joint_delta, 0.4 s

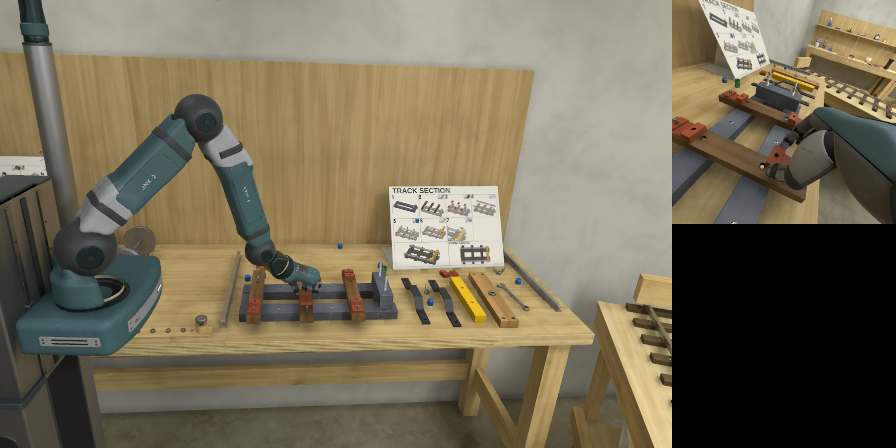R joints -33 39 125 -29 39, 485 319 96, -1 44 -90, 100 6 1, 13, tips 16 28 124, 16 68 125, 7 45 63. Torso joints 703. Base. Camera 524 -877 781, 3 93 -37, 100 -2 4

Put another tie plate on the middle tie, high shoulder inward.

R499507495497452487t503535485i505465484m500500500 B500500500
